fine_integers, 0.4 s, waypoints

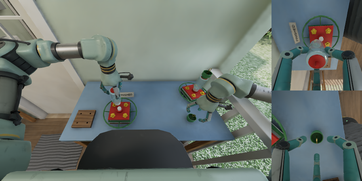R 361 -368 93, 0 0 -100, -63 78 0, 65, tips 0 -40 147, 35 20 147, -35 20 147. L 425 107 214, 1 1 -100, -89 -46 -1, 50, tips 0 33 146, 29 -16 146, -28 -17 146. Base. Camera 103 -2 598, 66 -1 -75, -1 -100 0
36114,-36782,9337,10410,-29640,-54,6488,0,-4027,14680,3491,2040,14664,-3512,2040,14673,42461,10748,21433,-26704,16310,-61,4992,0,3311,14611,2860,-1629,14577,-2838,-1656,14601,0,0,0

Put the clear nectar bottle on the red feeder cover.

36144,-36772,9346,10410,-29643,-41,6494,0,-4068,14686,3519,2010,14657,-3543,2065,14665,40030,9754,20060,-26993,16018,42,3502,0,2103,14258,1335,-774,14042,-1338,-655,14000,14,-1,-2
